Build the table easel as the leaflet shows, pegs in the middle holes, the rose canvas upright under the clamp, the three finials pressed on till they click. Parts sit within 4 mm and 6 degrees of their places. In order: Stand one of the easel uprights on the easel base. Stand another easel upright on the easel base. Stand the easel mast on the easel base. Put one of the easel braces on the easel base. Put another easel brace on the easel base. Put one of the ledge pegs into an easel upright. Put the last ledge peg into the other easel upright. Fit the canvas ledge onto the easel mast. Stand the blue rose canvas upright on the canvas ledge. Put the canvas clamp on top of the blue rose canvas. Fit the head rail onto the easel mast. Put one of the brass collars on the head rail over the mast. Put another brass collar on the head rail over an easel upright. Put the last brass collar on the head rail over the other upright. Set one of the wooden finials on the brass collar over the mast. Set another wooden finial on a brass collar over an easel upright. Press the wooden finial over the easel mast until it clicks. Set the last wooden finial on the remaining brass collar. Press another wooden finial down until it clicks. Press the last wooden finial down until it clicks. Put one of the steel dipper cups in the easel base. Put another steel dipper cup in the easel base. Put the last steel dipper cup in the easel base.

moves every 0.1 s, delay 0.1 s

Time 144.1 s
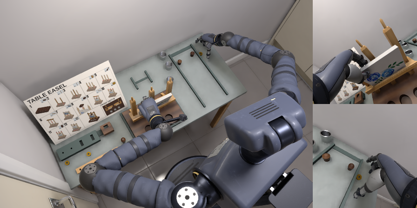C567 R568837476485598492450500587073t515487623i515606623m506544575r490540566l479539560e636755406 L492793371482591538538542418009t516466624i524441625m507442625r490457556l478459551e448741284

L494500507
Lm498513493
hold
hold
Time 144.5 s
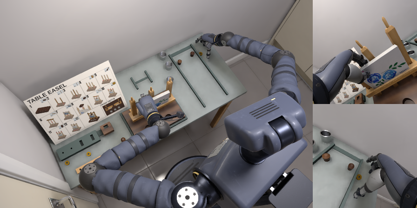C567 R568837476485598492450500587073t515487623i515606623m506544575r490540566l479539560e636755406 L490793373482591538538542418009t516465624i524440625m507441626r490457556l478459551e447740284

Lt501483494
hold
hold
hold
hold
hold
hold
hold
hold
hold
hold
Lt500484494i498509496m499514492
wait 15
Lt500484495m500515492
hold
hold
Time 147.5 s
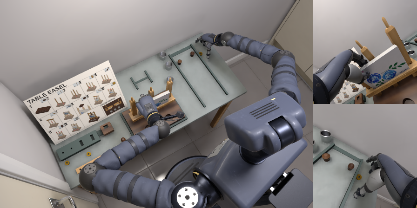C567 R568837476485598492450500587073t515487623i515606623m506544575r490540566l479539560e636755406 L490793373482591538538542418010t515466623i524440625m507442625r490457556l478459551e447740284

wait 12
Li499508498m497515491
hold
hold
hold
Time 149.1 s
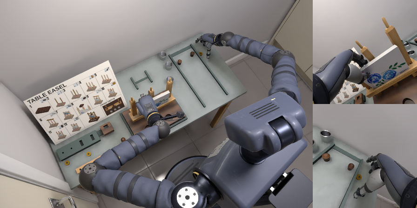C567 R568837476485598492450500587073t515487623i515606623m506544575r490540566l479539560e636755406 L490793373482591538538542418010t515466624i524441625m506442625r490457556l478459551e447740284

hold
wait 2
R500507500t500513502i500486502 Lt500490498i499504499m500508496
R500513500t500517500i499481497 Lt500499500i500501500m500501500
R499515500t500515498i500484495 Lt500501500i500499500m500499500
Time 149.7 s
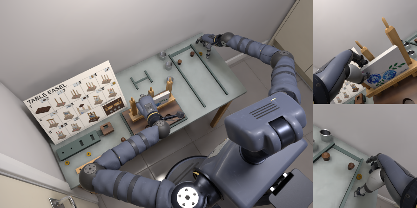C567 R568839476485598492450500587062t515494624i515597625m506544575r490540566l479539560e636755406 L490793373482591538538542418010t515467624i524441625m505442625r490457556l478459551e447740284

R499512500t500510493i500487485 Lt500503500i500498500m500498500
R500507500t501511486i501489486 Lt500503499i500496499m500497499
Rt501510486i501490490 Lt500505500i500494500m500493500r500501502l500501501
Rt501512489i501492496 Lt500505500l500501503
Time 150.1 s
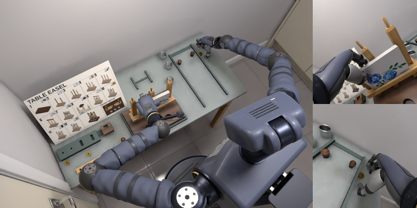C567 R568843476485598492450500587034t516512614i516577609m506544575r490540566l479539560e633758405 L490793373482591538538542418017t515470624i524437625m505439625r490457556l478459551e447740284

Rt501510495i501496499 L500498500t500502500r500502506l501502506
Rt500503498i500497500 L501490499t500501500m501498500r500501504e498492501
Rt500503499 L502482495l500500502e497488500
Rt500501500 L504482484r500500502l500500502e495490492
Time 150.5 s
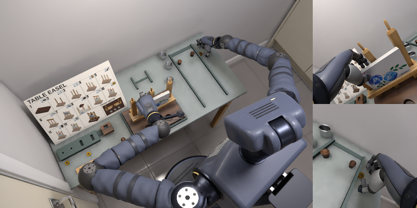C567 R568843476485598492450500587022t517521606i517572607m506544575r490540566l479539560e633758405 L490790373482590539538543418025t515474624i524433626m506433626r490459562l479461556e447739284

Rt500498500i500499500 L506486472r500500502e495495484
R500499499t500501500i501496499m500500498r500500499l500500499 L501499462500498500500r500500502e495503474
Ri500499500m500500499l501500500 L494513459500497499500t500504501i499495500m500496500r500500502l501500502e496509465
Ri500498499 L483525466500497498500t500512501i499487500m500487500r500500502e497507460
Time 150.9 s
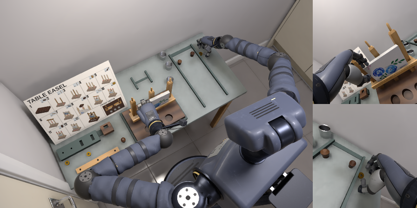C567 R568843476485598492450500587020t516522606i517569607m506544574r490540566l479539559e633758405 L491787360481590538540543419026t515474624i524433626m506432626r490459564l478461558e445737277

Ri499502500 L472531476499496497500t500518500i500481500m500482500e498503460
Rm500500501 L464532487498497496500i500486500r500501501e499498464
L460530495497498495500e499494471
L457526502495499494500e499490482
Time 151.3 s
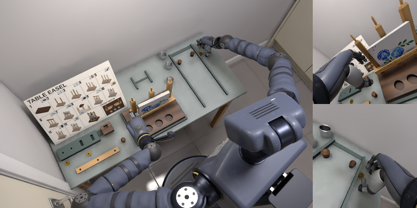C567 R568843476485598492450500587019t516523606i517570607m506544574r490540566l479539559e633758405 L478800351484592536545539420061t515491624i524415626m507415626r490460566l479461559e444739260

L456524507494500493500e498489489
L455523510493500493500e498490499
L455523512492500493500e498491509
L456524513491501492500e497488516
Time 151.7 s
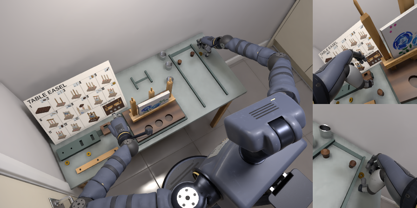C567 R568843476485598492450500587019t516523606i517571607m506544574r490540566l479539559e633759405 L459811354494596526549526417064t515493624i524414626m507414625r490460566l479461559e443734255

L459527513490502491500e497487525
Re499497502 L464528511491501491500e499489532
L471528508491500493500
L480524505493500495500
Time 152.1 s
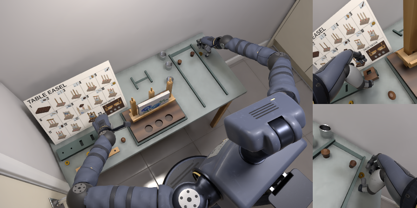C567 R568843476485598492450500587019t516523606i517571607m506544574r490540566l479539559e633758406 L444822358506599514550509414064t515493624i524414626m507414625r490460566l479461559e442730266

L490518502496500497500
L496510500
hold
hold
